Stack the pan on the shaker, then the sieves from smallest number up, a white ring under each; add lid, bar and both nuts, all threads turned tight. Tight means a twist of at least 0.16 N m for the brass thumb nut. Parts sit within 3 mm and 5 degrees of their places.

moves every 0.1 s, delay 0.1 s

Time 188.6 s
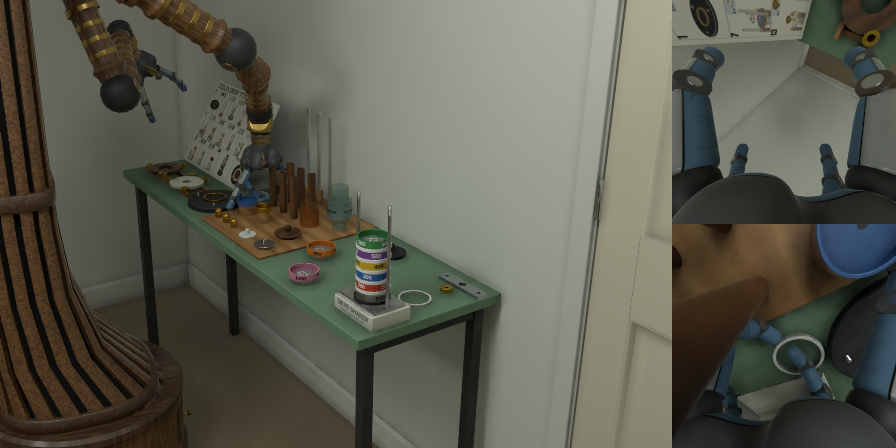C522 R447734889501600497421502561018t500481662i646500657m500519663r354500657e437603806 L349673981520582554510553416195t500610679i610500679m500390679r390500679e354638843

hold
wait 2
Rt500499502m500501501
hold
hold
R498504499501500501500t500504501m500496501
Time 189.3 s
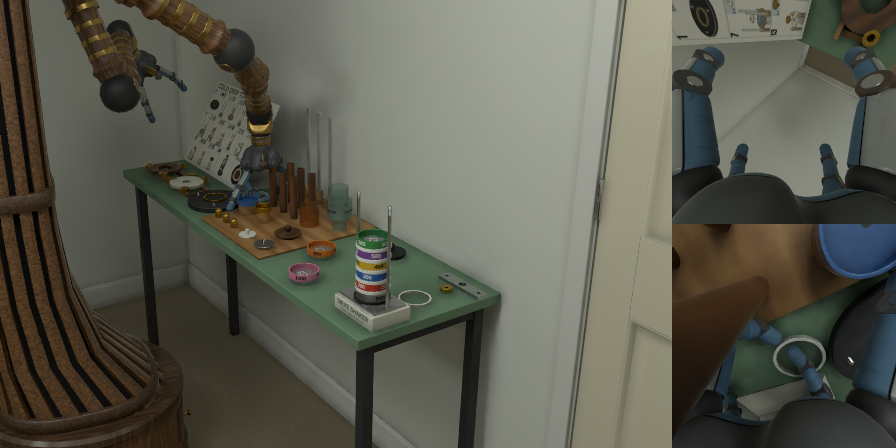C522 R447734889502600497421503562018t500482662i646500657m500519662r354500657e436603807 L349673981520582554510553416195t500610679i610500679m500390679r390500679e354638843

R498504499501500502500
R498504499502500503500t500505500m500496500
Rt500505500m500495500
Rt500505500m500495500
Rt500505500m500495500
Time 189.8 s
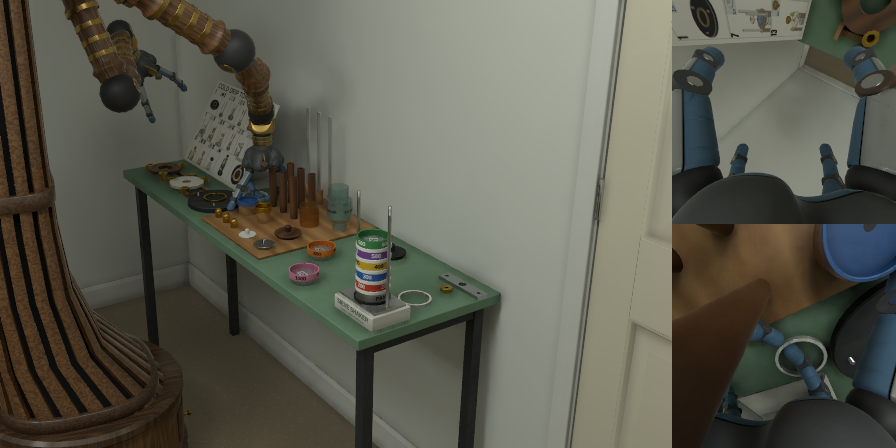C522 R448734888501600498422502562006t500486663i646500657m500512663r354500657e437603806 L349673980520582554510553416195t500610679i610500679m500390679r390500679e354638843

Rt500505500m500495500
Rt500506499m500495500
Rt500502499m500499500
Rt500503497i498500502m500497497r502500502
Rt500505495i494500505m500494494r506500505
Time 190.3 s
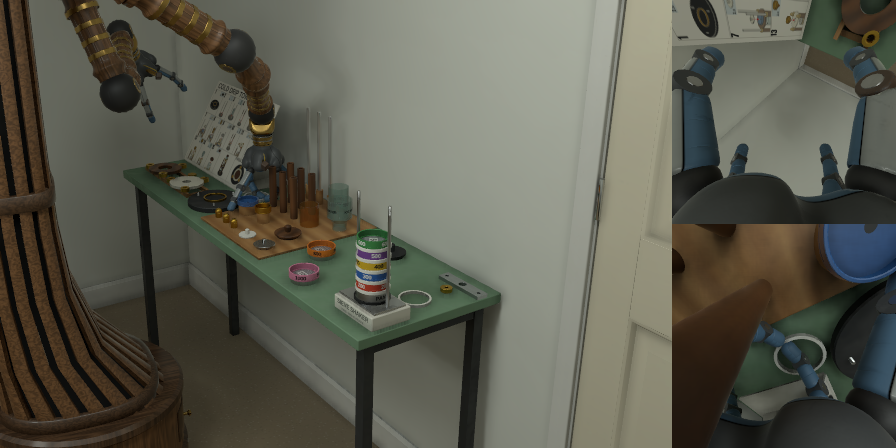C522 R448734888501600498422502562001t500487664i646500658m500508663r354500658e437603806 L349673981520582554510553416195t500610679i610500679m500390679r390500679e354638843

Rt500507495i492500506m500492493r507500506
Ri492500506r508500506
Ri492500506m500494496r508500506
Ri492500506m500493495r508500506
Rr508500506
hold
